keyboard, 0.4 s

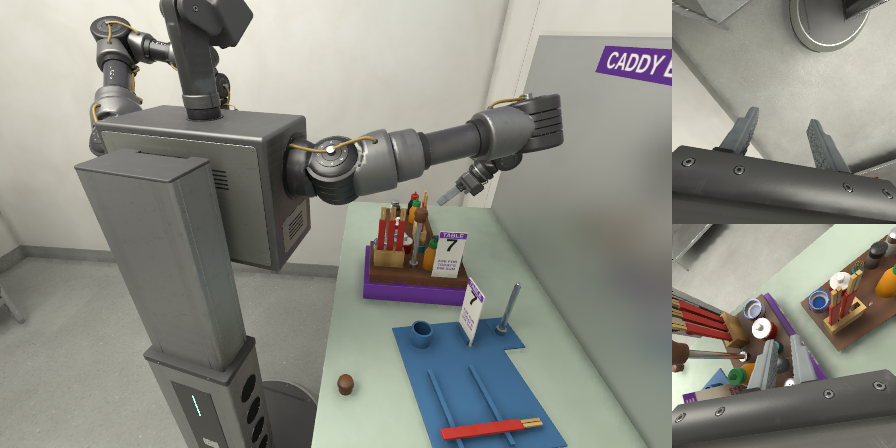R 328 442 882, -63 76 16, 45 20 87, 18. L -370 346 1050, 0 100 0, -75 0 -67, 60. Base. Camera 1507, 0 51 86, 100 0 0

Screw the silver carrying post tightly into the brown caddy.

R> d10 f9 s51 k6 e10 l10
